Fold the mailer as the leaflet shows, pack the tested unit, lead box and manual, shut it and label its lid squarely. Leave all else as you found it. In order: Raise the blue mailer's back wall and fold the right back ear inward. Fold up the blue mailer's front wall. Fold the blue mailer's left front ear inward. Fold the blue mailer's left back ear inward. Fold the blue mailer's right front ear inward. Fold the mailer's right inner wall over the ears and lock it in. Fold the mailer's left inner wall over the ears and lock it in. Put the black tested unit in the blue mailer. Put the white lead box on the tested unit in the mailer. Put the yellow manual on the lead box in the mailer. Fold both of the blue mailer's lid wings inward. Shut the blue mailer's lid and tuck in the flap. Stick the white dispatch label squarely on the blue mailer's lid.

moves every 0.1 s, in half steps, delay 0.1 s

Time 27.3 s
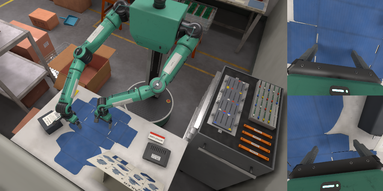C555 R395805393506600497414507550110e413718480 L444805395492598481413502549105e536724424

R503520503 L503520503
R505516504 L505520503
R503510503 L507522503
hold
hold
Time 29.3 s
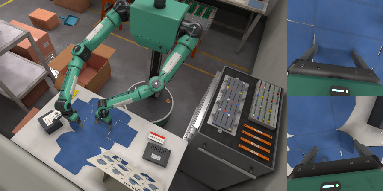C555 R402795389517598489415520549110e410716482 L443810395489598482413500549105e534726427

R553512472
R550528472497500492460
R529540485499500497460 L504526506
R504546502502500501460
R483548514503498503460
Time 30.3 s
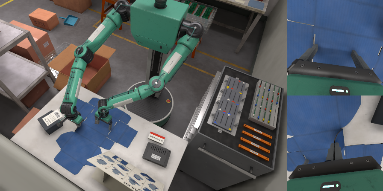C555 R406795387506600496413507550002e414715477 L443810395489598481413499549105e534726428

R466542526508500512500
hold
hold
hold
hold
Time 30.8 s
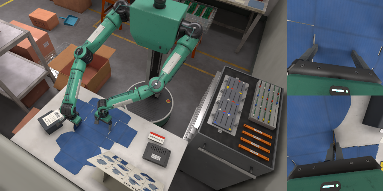C555 R401800390500600500413500550005e414716478 L443810395489598482413500549105e534726427

hold
R501500498
R501502498
hold
hold
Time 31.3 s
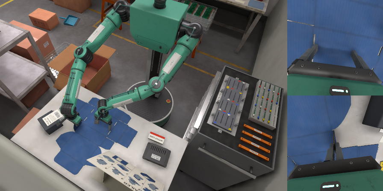C555 R401800390500600500413500550005e414716478 L443810395489598482413500549105e534726427

R500500500500500500497
hold
hold
hold
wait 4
R504498502497500501500
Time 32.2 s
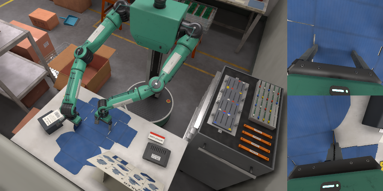C555 R400800390500600500413499550002e414716477 L443810395489598482413500549105e534726427

R509490513491500505504e462496535
R518482528482500509500e432494566
R522482534478498510500
R523486531475498511504
R523490526475496511500
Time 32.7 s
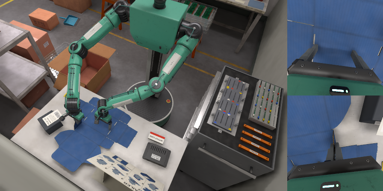C555 R402798394491599487414499551003e402715490 L443810395489598482413500550103e535726427

R522492523474496512500
R523496522474498512500
R521498521474498512500
R523502522474496512500
R524506524474496512500e488514541
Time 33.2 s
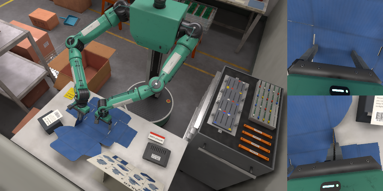C555 R404796399477591464414499551003e394717505 L443810396489598483414500551104e535726427

R524508524477496511500
R527512528481496509500
R531522534
R535534543504496495500
R537546544520494485500
